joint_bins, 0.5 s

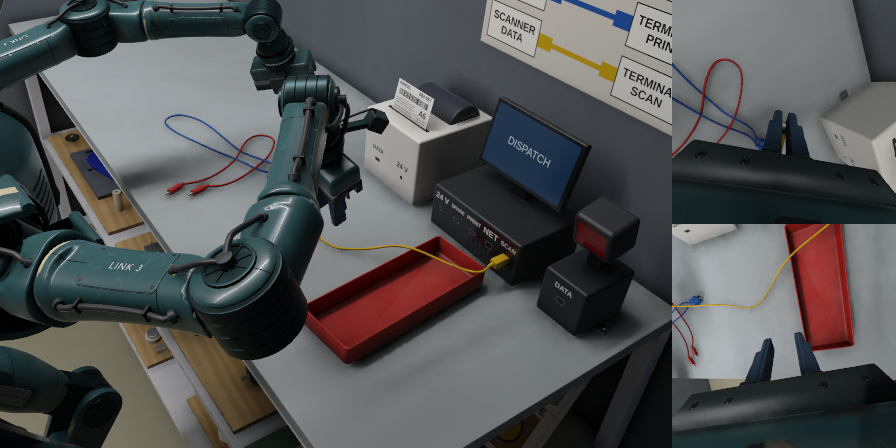R joints 129 64 -112 112 103 -78 48, 453 -270 178, 29 14 -95, 0 -99 -15, 30. L joints 98 12 -94 53 84 -77 85, 668 91 116, 36 0 -93, 63 -74 24, 7. Torso joints 335. Base. Camera -53 -878 754, 52 60 -61, 77 -63 3

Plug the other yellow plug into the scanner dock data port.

124 136 136 129 132 151 136 76 125 131 154 174 126 161 125 0 129 128 128 128
